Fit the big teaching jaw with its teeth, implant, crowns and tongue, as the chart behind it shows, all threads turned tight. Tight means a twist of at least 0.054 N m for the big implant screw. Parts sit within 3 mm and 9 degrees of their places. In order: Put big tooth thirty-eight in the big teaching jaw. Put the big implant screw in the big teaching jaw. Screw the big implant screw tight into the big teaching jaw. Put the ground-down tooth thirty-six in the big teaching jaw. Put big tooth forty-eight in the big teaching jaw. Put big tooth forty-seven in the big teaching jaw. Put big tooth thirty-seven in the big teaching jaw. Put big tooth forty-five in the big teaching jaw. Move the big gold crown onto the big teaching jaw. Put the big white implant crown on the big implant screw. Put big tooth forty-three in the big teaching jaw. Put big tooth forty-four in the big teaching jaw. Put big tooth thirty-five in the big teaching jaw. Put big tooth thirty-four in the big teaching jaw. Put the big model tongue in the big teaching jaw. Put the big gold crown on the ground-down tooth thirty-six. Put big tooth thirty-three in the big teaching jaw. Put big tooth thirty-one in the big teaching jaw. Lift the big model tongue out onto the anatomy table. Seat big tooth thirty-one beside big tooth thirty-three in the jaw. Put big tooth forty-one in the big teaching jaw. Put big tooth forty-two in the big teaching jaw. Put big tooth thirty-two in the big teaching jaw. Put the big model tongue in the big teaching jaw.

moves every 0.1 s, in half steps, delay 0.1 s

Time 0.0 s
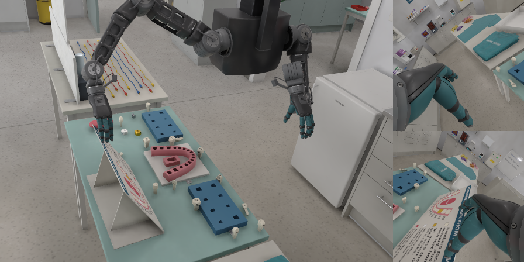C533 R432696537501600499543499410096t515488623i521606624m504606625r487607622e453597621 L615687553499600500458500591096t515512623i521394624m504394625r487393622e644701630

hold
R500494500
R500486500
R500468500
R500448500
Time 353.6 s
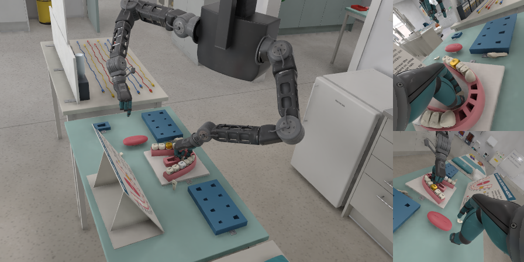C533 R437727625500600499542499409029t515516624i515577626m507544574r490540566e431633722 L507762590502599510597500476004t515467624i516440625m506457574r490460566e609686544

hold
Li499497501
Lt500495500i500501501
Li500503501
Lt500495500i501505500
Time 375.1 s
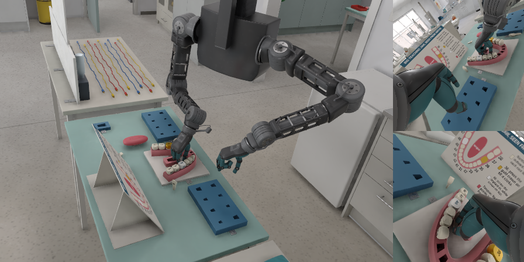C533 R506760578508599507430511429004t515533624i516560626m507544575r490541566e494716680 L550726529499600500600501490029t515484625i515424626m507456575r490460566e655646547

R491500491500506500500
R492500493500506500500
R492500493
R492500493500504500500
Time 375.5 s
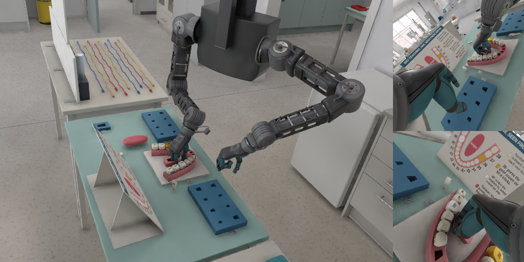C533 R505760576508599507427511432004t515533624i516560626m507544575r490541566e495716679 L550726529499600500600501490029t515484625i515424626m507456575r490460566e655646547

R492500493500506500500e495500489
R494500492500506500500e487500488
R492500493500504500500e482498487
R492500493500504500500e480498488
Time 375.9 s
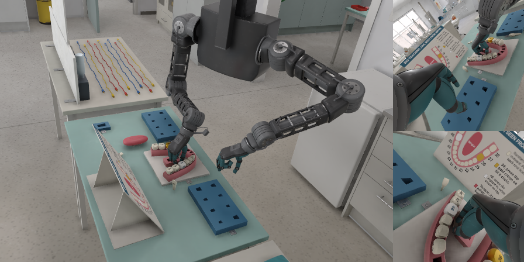C533 R503760575508599507425511435004t515533624i516560626m507544575r490541566e493716677 L550726529499600500600501490029t515484625i515424626m507456575r490460566e655646547

R492500493e484498490
R492500493
R490500494
R490500494500502500500
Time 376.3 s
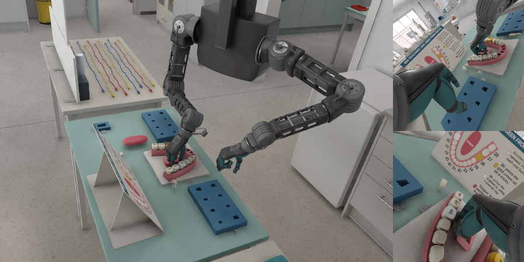C533 R501760573509599507424511436004t515533624i516560626m507544575r490541566e490716674 L550726529499600500600501490029t515484625i515424626m507456575r490460566e655646547

R492500493i500500499
R492500493
R492500493
R493500495
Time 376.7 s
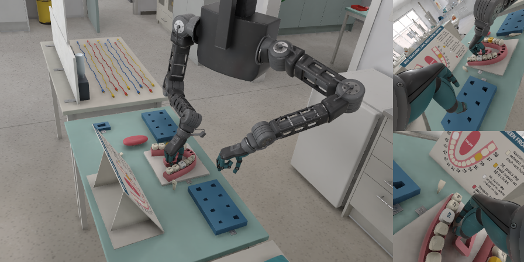C533 R500760572509599507423511437004t515533624i516560625m507544575r490541566e490716673 L550726529499600500600501490029t515484625i515424626m507456575r490460566e655646547

R496500496500502500500
hold
Ri500501501
hold
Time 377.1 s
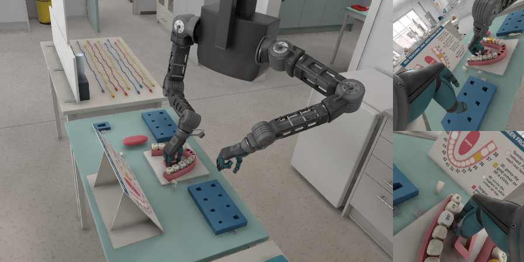C533 R499760571509599507423511437004t515533624i516560625m507544575r490541566e490716673 L550726529499600500600501490029t515484625i515424626m507456575r490460566e655646547

hold
hold
hold
hold
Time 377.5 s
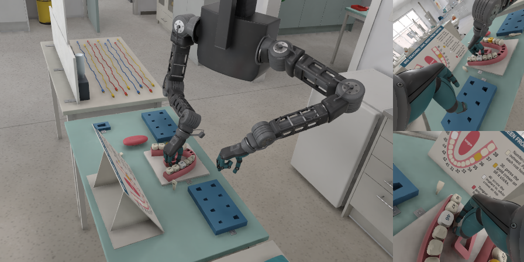C533 R499760571509599506423511437004t515533624i516561626m507544575r490541566e490716673 L550726529499600500600501490029t515484625i515424626m507456575r490460566e655646547

R500494500
R501486502
R501478502
R497472504498496501500
R490466507497486504500
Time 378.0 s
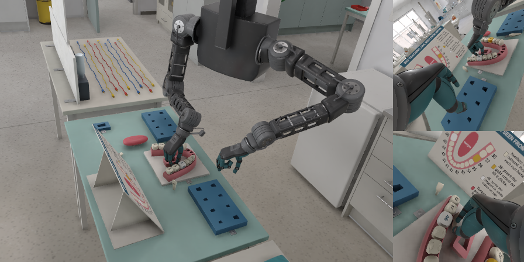C533 R499757571509599506423511437004t515533624i516561626m507544575r490541566e490716673 L550726529499600500600501490029t515484625i515424626m507456575r490460566e655646547

R481468512494476505500
R472470512493468508500
R471474513493466508500
R476480510492472506500
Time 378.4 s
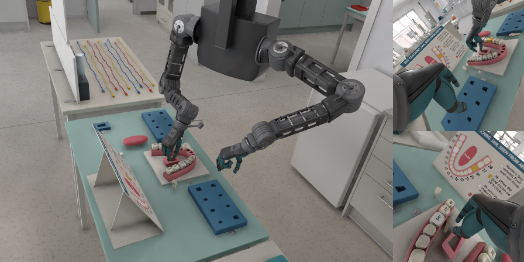C533 R495750573504600503434505425004t515533624i516561626m507544575r490541566e483715677 L550726529499600500600501490029t515484625i515424626m507456575r490460566e655646547

R484486508495480503500e460488523
R491494505496488502500
R496498500498496501500
R500500500
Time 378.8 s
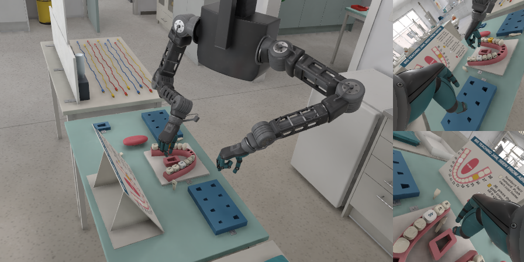C533 R491747575500600499446500416004t515533624i516561626m507544575r490541566e475713682 L550726529499600500600501490029t515484625i515424626m507456575r490460566e655646547

hold
R502500499
R505504497502506499500
R513508495504514496500
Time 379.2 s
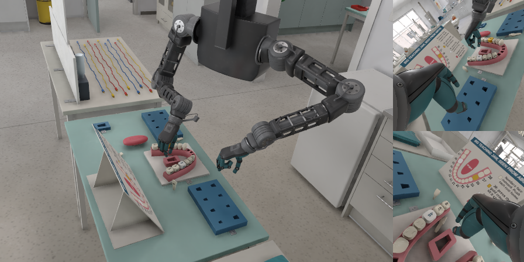C533 R491747575500600499446500416004t515533624i516561626m507544575r490541566e476713681 L550726529499600500600501490029t515484625i515424626m507456575r490460566e655646547

R522512491508524494500
R528518488510530493500
R527522486510530493500
R523526488508526494500
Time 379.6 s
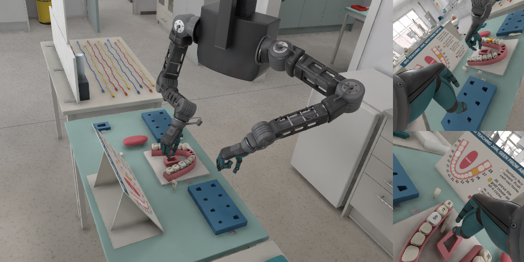C533 R496750573506600505432507427004t515533624i516561626m507544575r490541566e485715675 L550726529499600500600501490029t515484625i515424626m507456575r490460566e655646547

R512530494504516496500
R504530500
R499524503500502500500
R500516500
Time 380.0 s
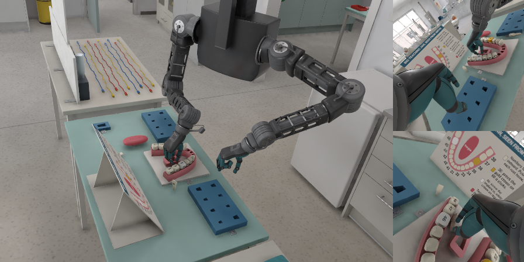C533 R499756572509599507425511434004t515533624i516561626m507544575r490541566e489716673 L550726529499600500600501490029t515484625i515424626m507456575r490460566e655646547

R501508497
hold
hold
hold
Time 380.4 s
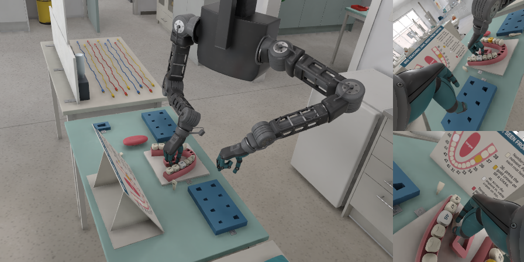C533 R499758572509599507425511435004t515533624i516561626m507544575r490541566e489716673 L550726529499600500600501490029t515484625i515424626m507456575r490460566e655646547

R500502500
R498504501
R498508501
R498508501
R497506499
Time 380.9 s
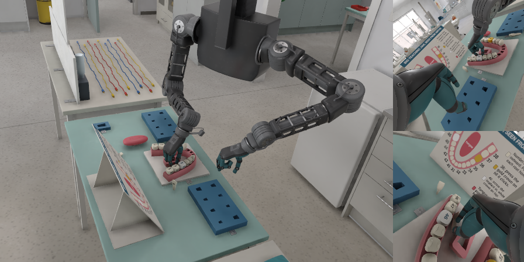C533 R498759572509599507425511435004t515533624i516561626m507544575r490541566e489716673 L550726529499600500600501490029t515484625i515424626m507456575r490460566e655646547

R494504496499500503500
R492502493
R492500493500502500500
R492500493i499500500
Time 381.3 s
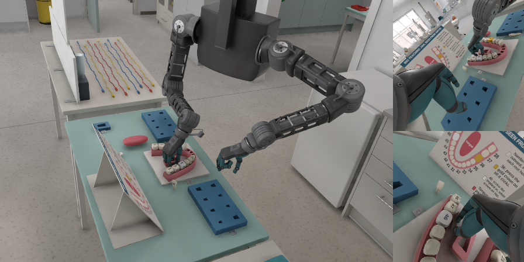C533 R497760571508599506425510435004t515533624i516560626m507544575r490541566e489716673 L550726529499600500600501490029t515484625i515424626m507456575r490460566e655646547

R492500493500502500500
R492500493
R492500493500502500500i500501500
R492500493
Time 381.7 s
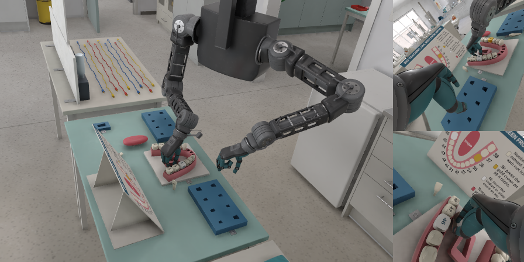C533 R496760570508599507424510436004t515533624i516560626m507544575r490541566e489715672 L550726529499600500600501490029t515484625i515424626m507456575r490460566e655646547

R492500493500502500500
R492500493
R492500493
R492500493
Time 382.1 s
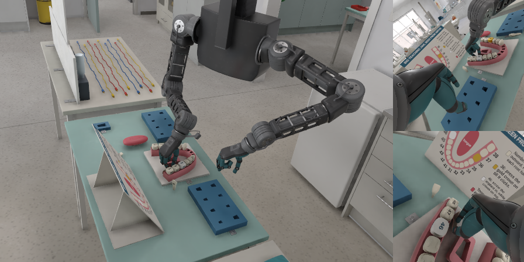C533 R494760568508599507423510437004t515533624i516560625m507544575r490541566e488715670 L550726529499600500600501490029t515484625i515424626m507456575r490460566e655646547

R492500493
R492500493e487496491
R492500493e479496490
R489500492e477494489
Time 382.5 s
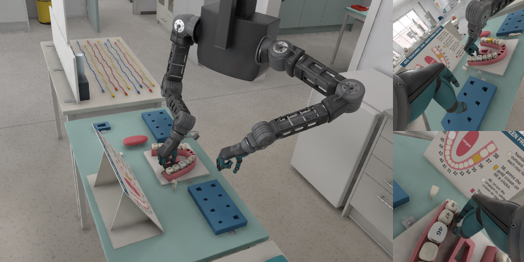C533 R492760567508599506423511437004t515533624i516560625m507544575r490541566e487715669 L550726529499600500600501490029t515484625i515424626m507456575r490460566e655646547

R492500493e479494490
R492500493e483494493
R491500496e490498494
R494500496
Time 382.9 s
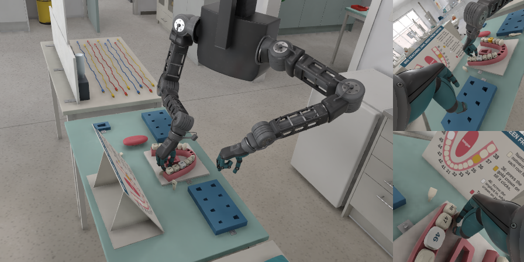C533 R490760565508599506423510437004t515533624i516560625m507544575r490541566e483714667 L550726529499600500600501490029t515484625i515424626m507456575r490460566e655646547

hold
hold
hold
R500494500
R500488500
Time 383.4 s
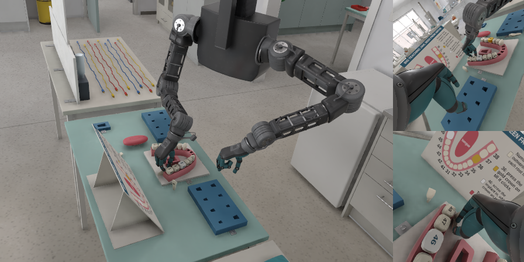C533 R490760564508599507423510437004t515533624i516560625m507544575r490541566e482714666 L550726529499600500600501490029t515484625i515424626m507456575r490460566e655646547

R501476502
R501466502
R501462502500496500500
R498466501499488498500t500494500i499506500
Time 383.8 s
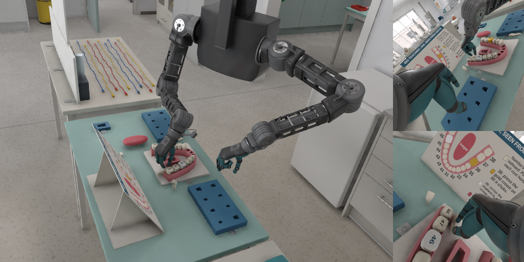C533 R490754565508599506423510437004t515533624i516561625m507544575r490541566e482714666 L550726529499600500600501490029t515484625i515424626m507456575r490460566e655646547

R494476496497470499500t500492500i499508500
R488484495496454502500
R486490494496438502500i500503500e434480520
R485494492494430501500e425474520
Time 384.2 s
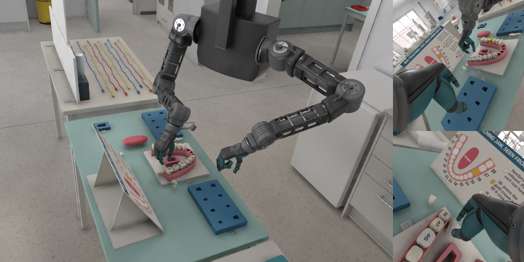C533 R489749564507600506437509422014t514526624i515567625m507544575r490541566e476712668 L550726529499600500600501490029t515484625i515424626m507456575r490460566e655646547

R484496490493428499500
R484496490493430499500
R484494490496432500500
R485496492496432500500
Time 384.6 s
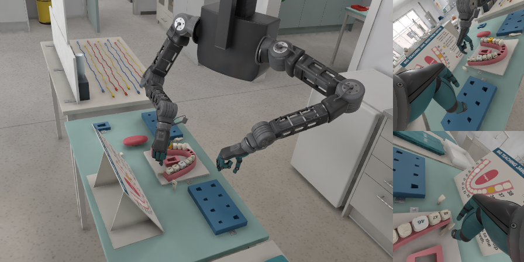C533 R485748562503600504484504401016t514525624i515568625m507544575r490541566e461706671 L550726529499600500600501490029t515484625i515424626m507456575r490460566e655646547

R484496490494432501500
R485496492493436499500
R487496493496450500500
R493498495497468499500
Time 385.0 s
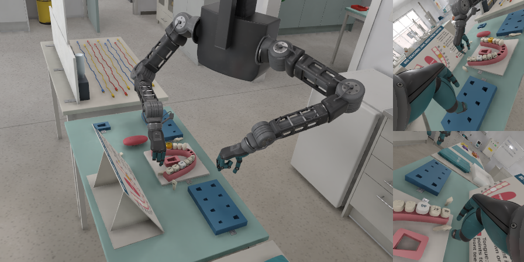C533 R482747560500600500532500405016t514525624i515568625m507544575r490541566e450699670 L550726529499600500600501490029t515484625i515424626m507456575r490460566e655646547

R497500499499486498500
hold
R500500500
hold
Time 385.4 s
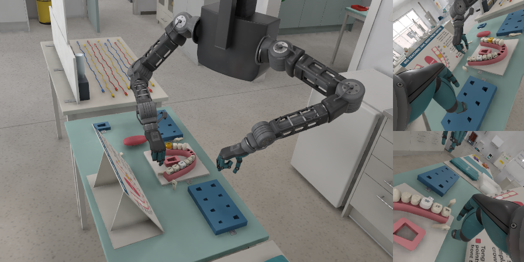C533 R481747560500600499545499411016t514525624i515568625m507544575r490541566e448696668 L550726529499600500600501490029t515484625i515424626m507456575r490460566e655646547

hold
hold
R502508499503500501500
R504518496505502502500
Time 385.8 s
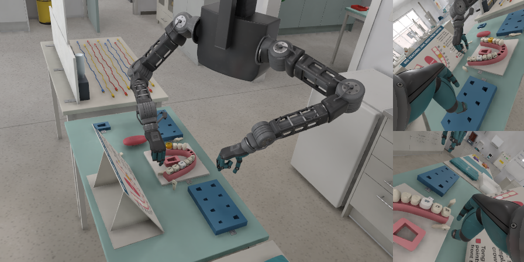C533 R481747559501600499545499411016t514525624i515568625m507544575r490541566e448696668 L550726529499600500600501490029t515484625i515424626m507456575r490460566e655646547

R508530494505504502500
R508536494504504503500
R505538497
R502534499
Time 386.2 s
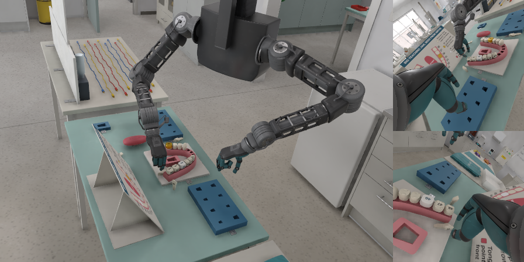C533 R483753558499600503543503410016t514525624i515568625m507544575r490541566e450698666 L550726529499600500600501490029t515484625i515424626m507456575r490460566e655646547

R500528500
R500520500
R500510500
hold
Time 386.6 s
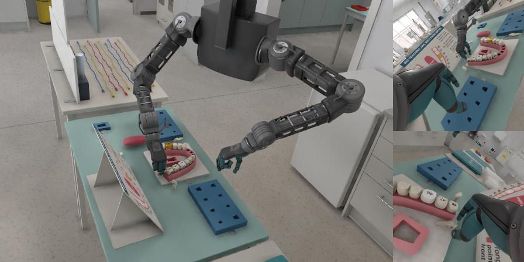C533 R483758558499600503543503410016t514525624i515568625m507544575r490541566e452699665 L550726529499600500600501490029t515484625i515424626m507456575r490460566e655646547

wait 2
R500504500
R500506500
R501510502
R501510502500502500500
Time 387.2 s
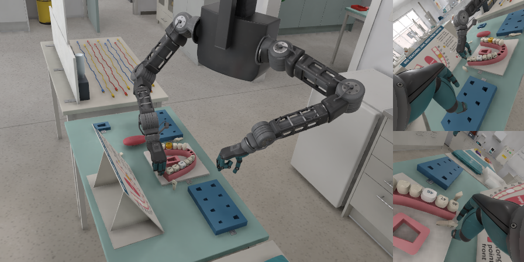C533 R483759558499600503543503410016t514525624i515568625m507544575r490541566e452699665 L550726529499600500600501490029t515484625i515424626m507456575r490460566e655646547

R500510500
R500510500
R500510500
R499508503
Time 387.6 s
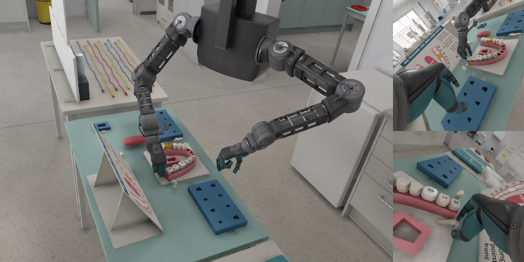C533 R483762558499600503542503409016t514525624i515568625m507544575r490541566e453700665 L550726529499600500600501490029t515484625i515424626m507456575r490460566e655646547

R498504505
R496502509
R496500511
R496500511
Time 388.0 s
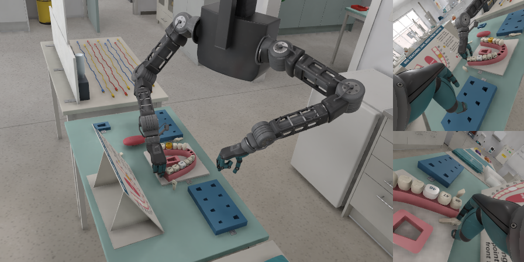C533 R482762560499600502542503409016t514525624i515568625m507544575r490541566e452700667 L550726529499600500600501490029t515484625i515424626m507456575r490460566e655646547

R498502510
R498502510
R499500512500502500500
R497500513502504499500
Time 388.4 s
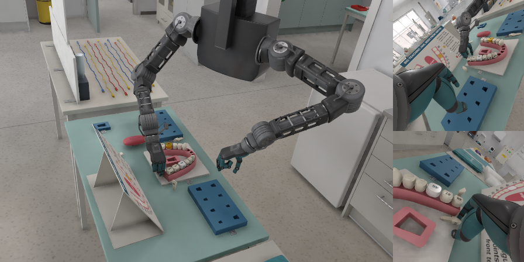C533 R482762562499600502542503409016t514525624i515568625m507544575r490541566e452700669 L550726529499600500600501490029t515484625i515424626m507456575r490460566e655646547

R499500512500504500500
R498500510500504500500
R500500509500504500500
R500500509500504500500
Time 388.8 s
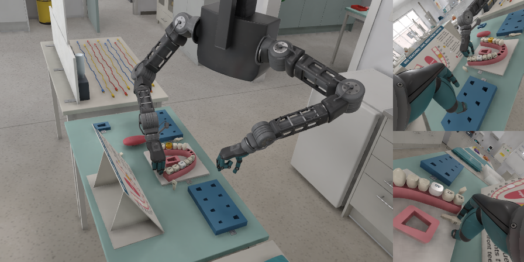C533 R481762564499600503539503408016t514525624i515568625m507544575r490541566e452700672 L550726529499600500600501490029t515484625i515424626m507456575r490460566e655646547

R501500511500506500500
R501500511500506500500
R503500510500506500500
R502500508
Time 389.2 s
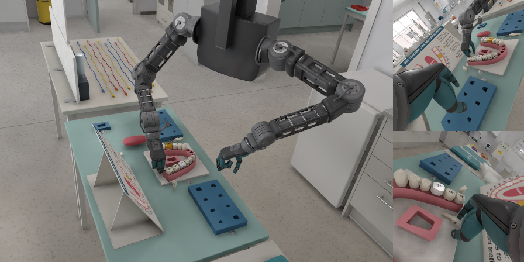C533 R482762566499600503536503407016t514525624i515568625m507544575r490541566e452701674 L550726529499600500600501490029t515484625i515424626m507456575r490460566e655646547

R503502505500502500500
hold
R500500500
hold
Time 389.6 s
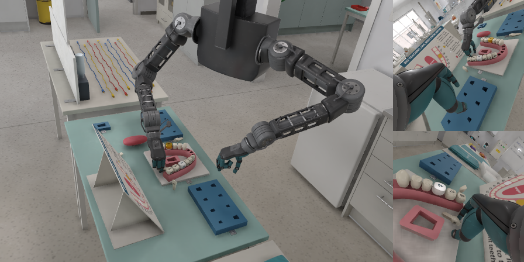C533 R482762567499600503534503406016t514525624i515568625m507544575r490541566e452701675 L550726529499600500600501490029t515484625i515424626m507456575r490460566e655646547

hold
R499496498
R499488498
R498478496
R496470496
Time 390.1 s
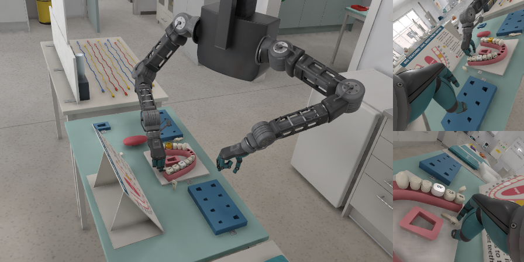C533 R482761567499600502534503406016t514525624i515568625m507544575r490541566e452701675 L550726529499600500600501490029t515484625i515424626m507456575r490460566e655646547

R490460494
R485452492
R480450492
R479454493
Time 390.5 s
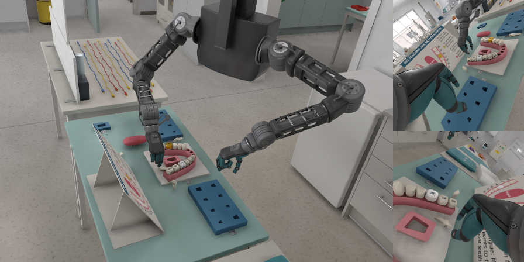C533 R479751565499600502534503406016t514525624i515568625m507544575r490541566e448698674 L550726529499600500600501490029t515484625i515424626m507456575r490460566e655646547

R484464495
R489476496
R495488498
hold
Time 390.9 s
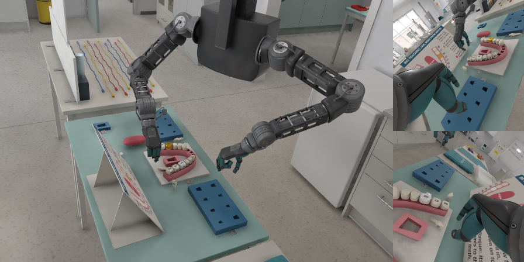C533 R476745565499600502534503406016t514525624i515568625m507544575r490541566e447696673 L550726529499600500600501490029t515484625i515424626m507456575r490460566e655646547

hold
hold
R502504499504500489500t501494500i500506500
R502508499508502476500
R503514496513502455500
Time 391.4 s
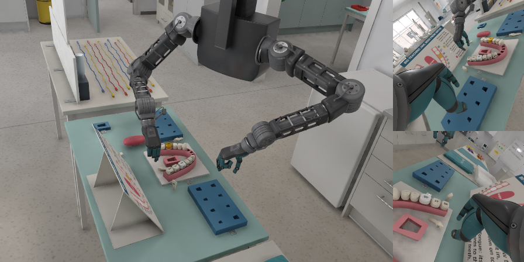C533 R477745565505600504534502406020t515523624i515571625m507544575r490541566e446696672 L550726529499600500600501490029t515484625i515424626m507456575r490460566e655646547

R504522496518502437500
R506528495519504432500
R509534495518504437500
R510542497514502453500
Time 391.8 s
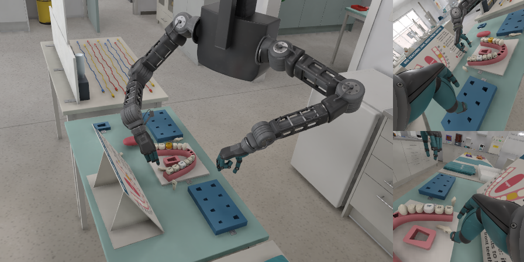C533 R479750564546587516533500406024t515520624i515574625m507544575r490541566e451699666 L550726529499600500600501490029t515484625i515424626m507456575r490460566e655646547

R509550500508502471500t500501500i500499500
R513550504t500505499i500495499m500499499r500500499
R518546509501500497500t499500500i500499500m500499500r500500501
R517532507t500504500i500496500m500500499r500499500
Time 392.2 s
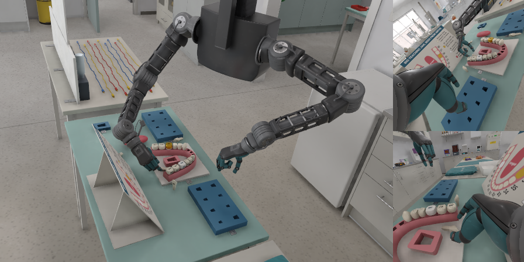C533 R482759565561577520532499405020t515522624i515571625m507544574r490541565e456702662 L550726529499600500600501490029t515484625i515424626m507456575r490460566e655646547

R511520504m499500500r500500501
Ri500496500
Rt500503500i500496500
R503502501t499503500i500495500
